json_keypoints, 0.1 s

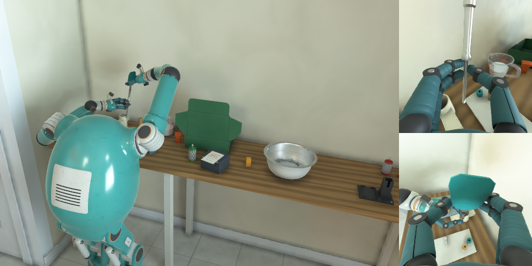R 618 155 344, 30 86 -41, 95 -28 11, 47, tips 0 -32 145, 12 30 146, -12 33 146. L 619 191 197, 83 -54 -15, -56 -81 -17, 3, tips 0 11 145, 12 -9 146, -12 -9 146. Base. Camera -1167 -846 1027, 85 27 -45, 32 -95 3
{"right": {"points": [581.9, 51.6, 392.9, 586.5, 164.5, 340.3, 650.1, 145.6, 347.8], "thumb": [0.0, -32.4, 145.3], "index": [11.5, 29.6, 146.3], "middle": [-11.5, 33.3, 146.2]}, "left": {"points": [519.2, 255.8, 214.4, 612.4, 181.9, 194.9, 625.0, 200.3, 198.9], "thumb": [0.0, 10.5, 145.2], "index": [11.5, -9.2, 146.2], "middle": [-11.5, -9.3, 146.4]}, "base": [0.0, 0.0, 0.000]}

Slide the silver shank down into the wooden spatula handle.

{"right": {"points": [582.9, 51.0, 390.7, 594.6, 162.0, 339.3, 644.2, 147.2, 345.3], "thumb": [0.0, -29.3, 145.3], "index": [11.5, 29.8, 146.3], "middle": [-11.5, 28.3, 145.6]}, "left": {"points": [519.1, 255.8, 214.5, 613.1, 182.9, 195.3, 624.2, 199.2, 198.8], "thumb": [0.0, -0.6, 140.3], "index": [11.5, 0.8, 142.0], "middle": [-11.5, -1.4, 143.0]}, "base": [-0.1, -0.1, 0.000]}
